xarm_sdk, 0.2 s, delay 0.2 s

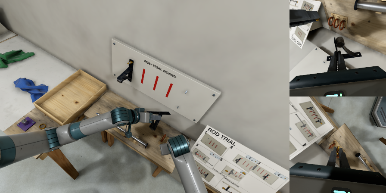R 622 -156 131, 35 1 -94, -66 71 -24, 12. L 701 -6 185, 72 -44 -54, -5 74 -67, 4. Base. Camera 231 -115 951, 56 25 -79, 56 -82 14
right.set_servo_cartesian([622.2, -156.2, 130.6, -165.5, 14.6, -133.1])
right.set_gripper_position(82)
left.set_servo_cartesian([701.2, -6.4, 185.0, -128.6, 30.9, -143.7])
left.set_gripper_position(24)
base.move(0.0, 0.0, 0.0)

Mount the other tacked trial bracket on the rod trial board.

right.set_servo_cartesian([635.8, -152.1, 169.1, -152.6, 13.5, -112.3])
right.set_gripper_position(46)
left.set_servo_cartesian([703.1, -33.0, 251.3, -109.5, 18.6, -137.6])
left.set_gripper_position(0)
